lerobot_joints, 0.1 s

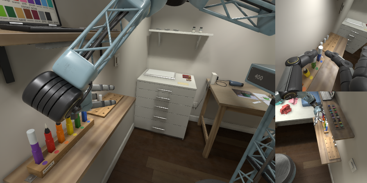R joints 10 70 40 82 81 -95 49, 854 -50 173, 18 -87 -47, -97 -23 7, 22, tips 0 -24 176, 30 125 157, 0 22 178, -30 125 157. Torso joints 694. Base. Camera 643 451 443, -3 -91 -41, -100 0 7
{"j1.pos": 9.9, "j2.pos": 70.3, "j3.pos": 39.7, "j4.pos": 81.6, "j5.pos": 80.7, "j6.pos": -94.7, "j7.pos": 48.6, "grip.pos": 15, "thumb_x.pos": 0.0, "thumb_y.pos": -23.6, "thumb_z.pos": 175.7, "index_x.pos": 30.3, "index_y.pos": 124.8, "index_z.pos": 156.9, "middle_x.pos": 0.0, "middle_y.pos": 22.1, "middle_z.pos": 178.5, "ring_x.pos": -30.3, "ring_y.pos": 124.6, "ring_z.pos": 156.9, "t1.pos": 693.5, "forward.pos": 0.0, "left.pos": 0.0, "turn_left.pos": 0.0}

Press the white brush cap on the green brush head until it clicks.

{"j1.pos": 9.7, "j2.pos": 71.1, "j3.pos": 39.4, "j4.pos": 81.0, "j5.pos": 80.6, "j6.pos": -94.4, "j7.pos": 48.6, "grip.pos": 15, "thumb_x.pos": 0.0, "thumb_y.pos": -23.7, "thumb_z.pos": 176.0, "index_x.pos": 30.3, "index_y.pos": 124.1, "index_z.pos": 157.4, "middle_x.pos": 0.0, "middle_y.pos": 21.9, "middle_z.pos": 178.4, "ring_x.pos": -30.3, "ring_y.pos": 124.0, "ring_z.pos": 157.3, "t1.pos": 693.3, "forward.pos": 0.0, "left.pos": 0.0, "turn_left.pos": 0.0}
